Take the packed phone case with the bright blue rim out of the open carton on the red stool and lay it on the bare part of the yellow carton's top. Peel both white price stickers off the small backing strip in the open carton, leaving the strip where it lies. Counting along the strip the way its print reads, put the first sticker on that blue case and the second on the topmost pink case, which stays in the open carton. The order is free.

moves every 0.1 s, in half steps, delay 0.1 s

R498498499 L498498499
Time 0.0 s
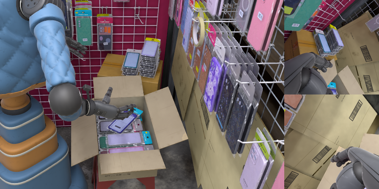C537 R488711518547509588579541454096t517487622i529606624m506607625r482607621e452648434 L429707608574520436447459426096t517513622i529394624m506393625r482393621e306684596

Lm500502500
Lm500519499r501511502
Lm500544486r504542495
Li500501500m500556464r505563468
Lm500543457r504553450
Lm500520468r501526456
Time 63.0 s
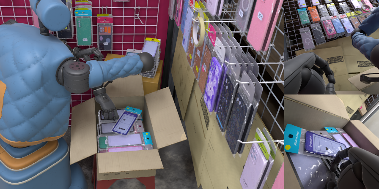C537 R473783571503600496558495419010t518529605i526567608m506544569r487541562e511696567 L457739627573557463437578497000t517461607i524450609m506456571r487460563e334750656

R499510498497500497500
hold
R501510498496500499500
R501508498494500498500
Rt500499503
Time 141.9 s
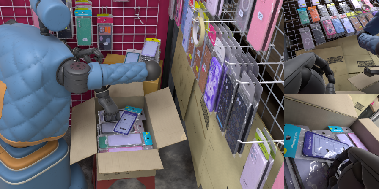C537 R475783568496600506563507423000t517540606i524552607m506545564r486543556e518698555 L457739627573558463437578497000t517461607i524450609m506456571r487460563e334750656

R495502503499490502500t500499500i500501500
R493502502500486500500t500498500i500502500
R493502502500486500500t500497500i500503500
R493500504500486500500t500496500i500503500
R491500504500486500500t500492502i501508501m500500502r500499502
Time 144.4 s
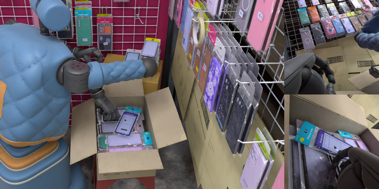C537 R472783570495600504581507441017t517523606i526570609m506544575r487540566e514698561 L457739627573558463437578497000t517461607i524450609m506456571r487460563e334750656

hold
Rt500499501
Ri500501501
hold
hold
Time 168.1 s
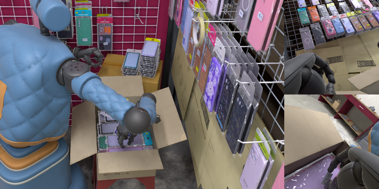C537 R497772517500600500414500449004t518537623i526571623m506544575r487540566e504693466 L457739627573558463437578497000t517461607i524450609m506456571r487460563e334750656

hold
hold
Ri499494501
hold
hold
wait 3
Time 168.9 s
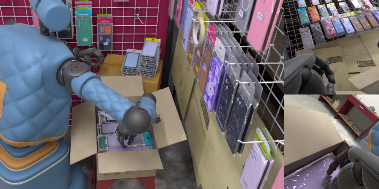C537 R497772517500600500414500449001t518537623i525565624m506544575r487540566e504693466 L457739627573558463437578497000t517461607i524450609m506456571r487460563e334750656

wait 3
R501506488497500505500
R504516476494500509500
R499516479497500505500
R493512488499500502500
R491512494
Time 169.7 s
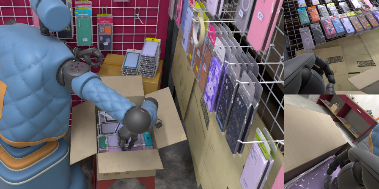C537 R496776512495600498414495449001t518537623i525565624m506544575r487540566e504693466 L457739627573558463437578497000t517461607i524450609m506456571r487460563e334750656

R495512497
R495510497
R494508498
R496506499i500499500
Rt500500501
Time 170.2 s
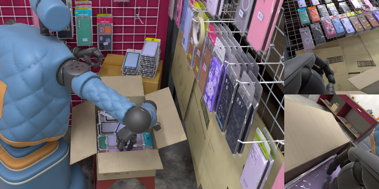C537 R496778512496600498414495449001t518537623i525565624m506544575r487540566e505693466 L457739627573558463437578497000t517461607i524450609m506456571r487460563e334750656

Rt500499501
Rt500499501i500499500
Ri500504502
Ri501511501
Rt500498500
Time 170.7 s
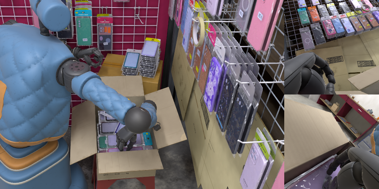C537 R496778512496600498414495449001t518538624i525566625m506544575r487540566e505693466 L457739627573558463437578497000t517461607i524450609m506456571r487460563e334750656

Ri501508500
Rt500497500i501508500
Rt500497500
Rt500498500
Rt500500499
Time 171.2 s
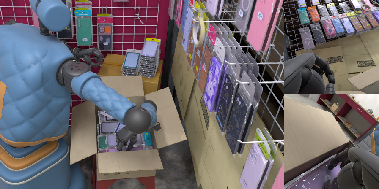C537 R496778512496600498414495449008t518537623i527580625m506544575r487540566e505693466 L457739627573558463437578497000t517461607i524450609m506456571r487460563e334750656

Rt500502500
Rt501504500
Rt501506500
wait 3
R497496495
R495488495
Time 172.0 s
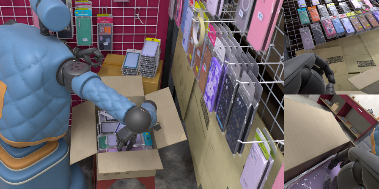C537 R496778512496600498414496449005t518540623i527581625m506544575r487540566e505693466 L457739627573558463437578497000t517461607i524450609m506456571r487460563e334750656

R491488496496508507500
R487492495493514513500
R491502496496510509500
R494510498
R498508499
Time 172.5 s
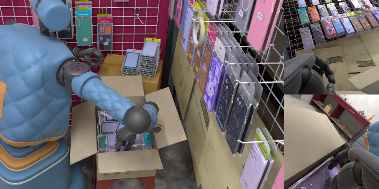C537 R494777511489599495411488455002t519543622i527581625m506544575r487540566e505693466 L457739627573558463437578497000t517461607i524450609m506456571r487460563e334750656

R498500499
R499492498
R497486497
R491488494
R488494491
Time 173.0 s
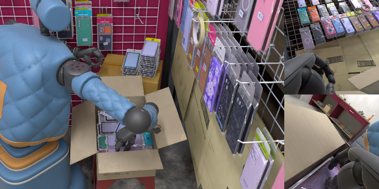C537 R493777511489599495411488455002t519544622i527581625m506544575r487540566e504693466 L457739627573558463437578497000t517461607i524450609m506456571r487460563e334750656

R489504493
R494510498
R498508499
hold
hold
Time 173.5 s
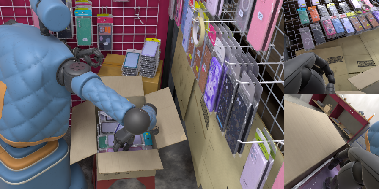C537 R492778509489599495411488455001t519544622i527581625m506544575r487540566e504693465 L457739627573558463437578497000t517461607i524450609m506456571r487460563e334750656

R498476499
R498454501500502500500e491492487
R496446514499510502500
R493452527499518502500
R493472544499526502500
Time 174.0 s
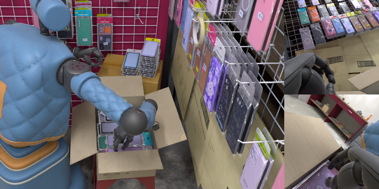C537 R491771511488599495410487458002t519544622i527581625m506544575r487540566e501692463 L457739627573557463437578497000t517461607i524450609m506456571r487460563e334749656

R490490553501532504500
R489496557501534504500
R488496555501534504500
R488498555501536504500
R488498555501536502500
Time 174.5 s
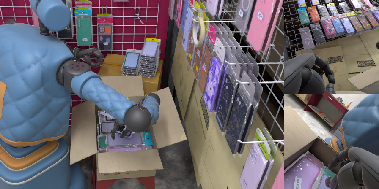C537 R489767525484599499402484486002t519544622i527581625m506544575r487540566e505692467 L458739627573558463437578497000t517461607i524450609m506456571r487460563e334749656

R488496555501534502500
R488496555501534504500
R490498555501536504500
R488498555503536503500
R488496555503534503500
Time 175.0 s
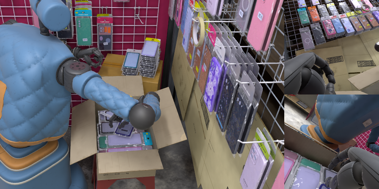C537 R486767541481598505404481520002t519544622i527581625m506544575r487540566e508692470 L457739627573558463437578497000t517461607i524450609m506456571r487460563e334749656

R488496555501534502500
R488498555501534504500
R488498555501534504500
R488496553501534502500
R487496550501532502500
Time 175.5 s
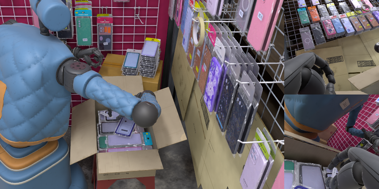C537 R483767557481597512417477551002t519544622i527581625m506544575r487540566e511693474 L457739627573558463437578497000t517461607i524450609m506456571r487460563e334749656

R490496539501526502500
R493498525502518501500
R495498513
hold
hold
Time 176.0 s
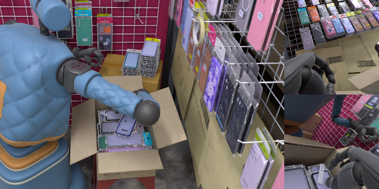C537 R481767567482597516429476566002t519544622i527581625m506544575r487540566e513693477 L457739627573558463437578497000t517461607i524450609m506456571r487460563e334749656

hold
Rt510484502i501512500m500498493r500498494
Rt510481502i501510500
Rt510469503i501509500m500498494
Rt511464500i500505500m500498495r500499497
Rt512465497i500504500
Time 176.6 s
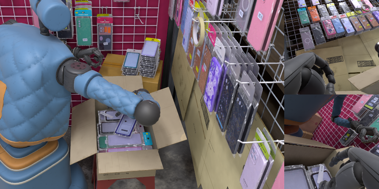C537 R481767567482597517429476566025t529525625i528591625m506542568r487538561e513693477 L457739627573558463437578497000t517461607i524450609m506456571r487460563e334749656

Rt513470493i500504500
Rt513476490i500504500
Rt514485491i500504500
Rt514492492i500504499
Rt514498494
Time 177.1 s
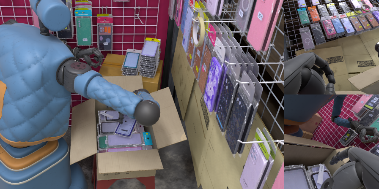C537 R481767567482597517429476566072t548480617i528597625m506541565r487537559e513693477 L457739627573558463437578497000t517461607i524450609m506456571r487460563e334749656

Rt514501494i500502500
Rt514502494
hold
Rt514502493
Rt514502493
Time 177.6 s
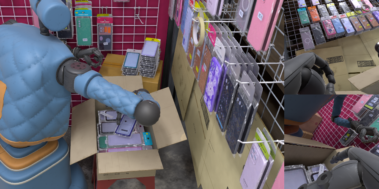C537 R481767567482597517429476566075t569479607i529601625m506541565r487537559e513693477 L457739627573558463437578497000t517461607i524450609m506456571r487460563e334749656

Rt513503492
Rt513503491
Rt512503491
Rt512503490
Rt511504490
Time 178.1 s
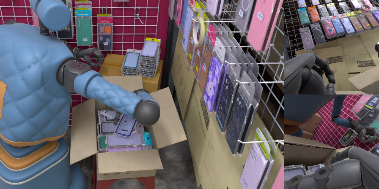C537 R481767567482597517429476566070t590483595i528600625m506541565r487537559e513693477 L457739627573558463437578497000t517461607i524450609m506456571r487460563e334749656

Rt511505490
Rt510505489
Rt510505489
Rt509504488
Rt508505488
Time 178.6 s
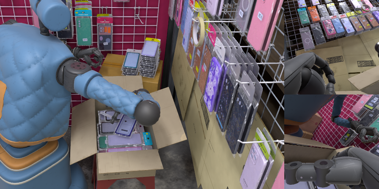C537 R481767567482597517429476566063t606490579i528600625m506541565r487537559e513693477 L457739627573558463437578497000t517461607i524450609m506456571r487460563e334749656

Rt505503493
Rt507505487
Rt507506487
Rt506507487
Rt505507487
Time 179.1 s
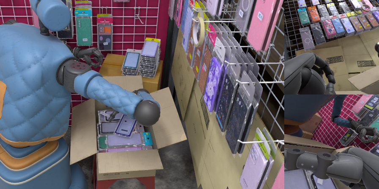C537 R481767567482597517429476566055t618498560i528600625m506541565r487537559e513693477 L457739627573558463437578497000t517461607i524450609m506456571r487460563e334749656

Rt504507487
Rt504507486
Rt503505488
hold
hold
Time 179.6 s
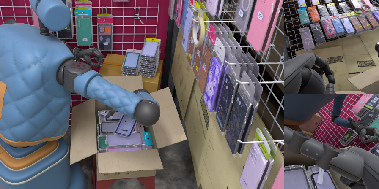C537 R481767567482597517429476566045t625509540i528600625m506541565r487537559e513693477 L457739627573558463437578497000t517461607i524450609m506456571r487460563e334749656

R498516501501500502500
R498538501
R497550503503502503500
R497550503
R498540501502500501500
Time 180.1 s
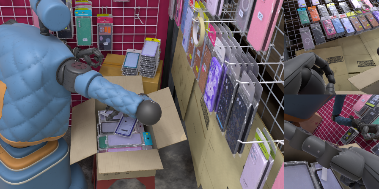C537 R481775567481596518430473566044t625510537i528600625m506541565r487537559e515696480 L457739627573558463437578497000t517461607i524450609m506456571r487460563e334749656

R498528501
R498518501
R500510500500500500500e507504514
Re506498510
Ri500501499
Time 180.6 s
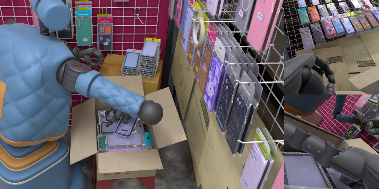C537 R481783568480596519430472566044t625510537i529601625m506541565r487537559e516698484 L457739627573558463437578497000t517461607i524450609m506456571r487460563e334749656

Ri500502499
Ri500503499
Ri500499500
R501498498500504500500i499495501
R503498497500506500500i499493502
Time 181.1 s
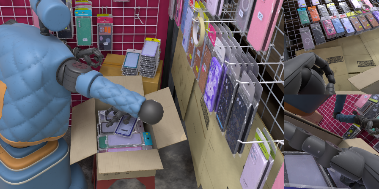C537 R481783568480596519430472566045t625510537i529603624m506541565r487537559e517698484 L457739627573558463437578497000t517461607i524450609m506456571r487460563e334749656

R505498495500508500500i499491502
R505498497500508500500i499491502
R505500497501508498500
R505500495501508498500i500496501
R507500496498508499500i500499501
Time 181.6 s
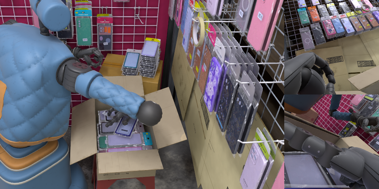C537 R482783567481596521435472571042t625510537i528597625m506541565r487537559e515698482 L457739627573558463437578497000t517461607i524450609m506456571r487460563e334749656

R507502496498508499500i500501500
R507500496499508498500i500503500
R507500496501508498500i500502499
R507500498501508498500
R505498497499508498500i500504498
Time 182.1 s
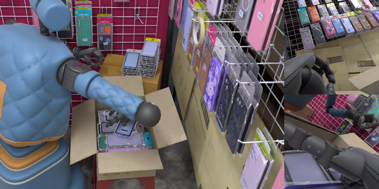C537 R484783566482596522441472575045t625510537i529603624m506541565r487537559e514697479 L457739627573558463437578497000t517461607i524450609m506456571r487460563e334749656

R505498497498508499500i500500499
R505498497500508500500i500497500
R503498497i499494502
Ri499494502
Ri499494502
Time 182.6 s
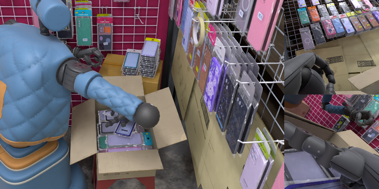C537 R486783565484596523445472579045t625510537i529602624m506541565r487537559e513697477 L457739627573558463437578497000t517461607i524450609m506456571r487460563e334749656

Ri499494502
Ri499494502
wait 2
Ri500497501
Ri500499500
Ri500503499
R498498499i501506498
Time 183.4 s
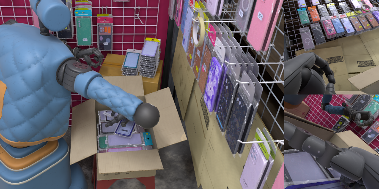C537 R486783565484596523445472579043t625510537i528599625m506541565r487537559e513697477 L457739627573558463437578497000t517461607i524450609m506456571r487460563e334749656

R494492498498496499500i501506497
R490486497501492498500i501506497
R486488496501488498500i500499500
R487496495500486500500i499496502
R490506497500490500500i499494502
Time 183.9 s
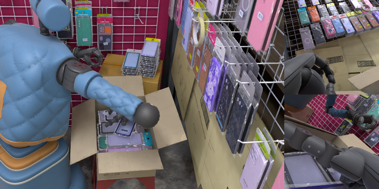C537 R484781565483596522440472575046t625510537i529605623m506541565r487537559e513696477 L457739627573558463437578497000t517461607i524450609m506456571r487460563e334749656

R496510499
R506506502
R514500502i500499501
R520498503i500497502
R520498503i499494502
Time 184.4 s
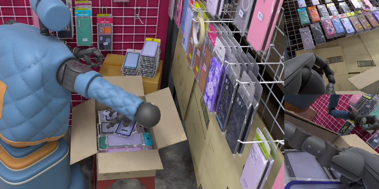C537 R486783565482596521437472573045t625510537i529602625m506541565r487537559e514697479 L457739627573558463437578497000t517461607i524450609m506456571r487460563e334749656

R518498503i499493502
R518496503i500498500
R513486499i500502499
R512472495i501506498
R525462484i500503499
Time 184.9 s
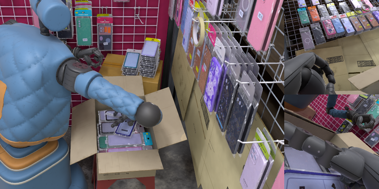C537 R490781565482596521437472573044t625510537i528600625m506541565r487537559e514697479 L458739627573558463437578497000t517461607i524450609m506456571r487460563e334749656

R538458475i500499500
R538462475
R530470479
R518484488
hold
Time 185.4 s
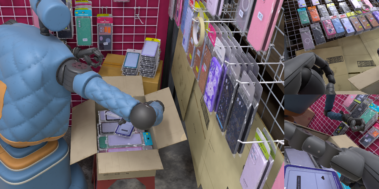C537 R499772559482596521438472573044t625510537i529601625m506541565r487537559e509693471 L457739627573558463437578497000t517461607i524450609m506456571r487460563e334749656

hold
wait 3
R498496501
hold
hold
R501498498 L499498496
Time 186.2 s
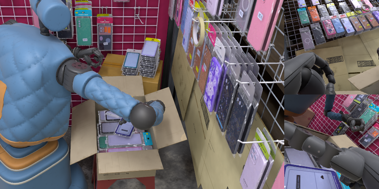C537 R499772559482596521437472573044t625510537i529601625m506541565r487537559e509693471 L457739627573558463437578497000t517461607i524450609m506456571r487460563e334749656

R511496488 L505498483505502505500t501501500i500500499m500500501
R523492477 L509500467509504513500t501506500i501493500m500500502r500500502
R527492474 L515502452513506520500t500510502i501487501m500500504r500500503
R525494477 L519502443515506522500t500510501i501486501r500500503
R514496487 L523502438516506525500t500507500i501491500r500500502
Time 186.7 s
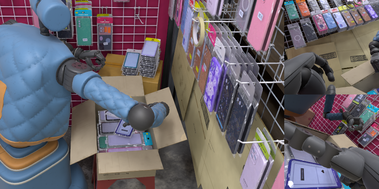C537 R505771555482596521437472573044t625510537i529601625m506541565r487537559e507692469 L460740619565568466429570505003t517468608i525441609m506456573r487460565e341754651

L521504437518508525500m500500501
L521504437518508525500
L521506437516508525500
L520508439516508525500
L518514441518508525500
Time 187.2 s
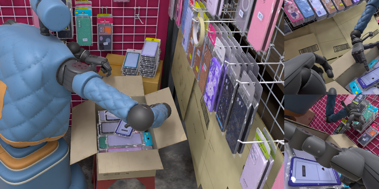C537 R506771554482596521437472573044t625510537i529601625m506541565r487537559e507692469 L466743601543586474415549520011t518473608i526435609m506456575r487460566e364758646

L517520444516508525500
L516526448516506525500
L515532452517506523500
L514536454515508522500
L512540456515508522500
